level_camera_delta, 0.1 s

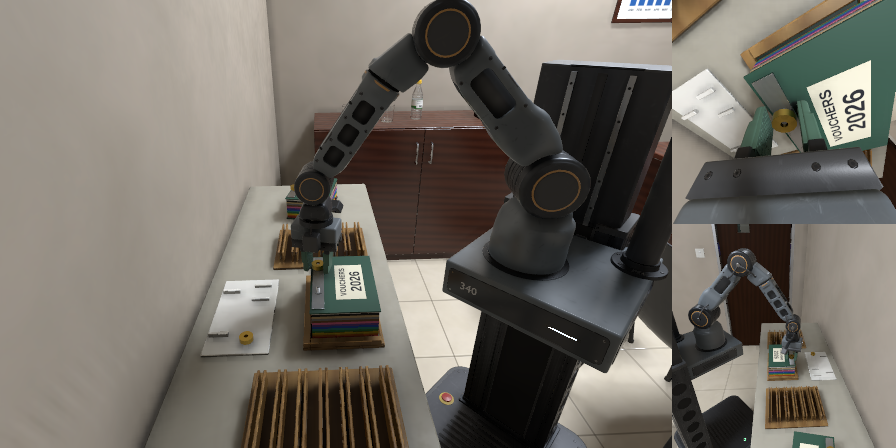R -44 468 707, 0 100 0, 97 0 -24, 33. Base. Camera 569, 0 46 89, 100 1 0

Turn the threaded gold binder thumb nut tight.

R500499500500442500500 B500500500
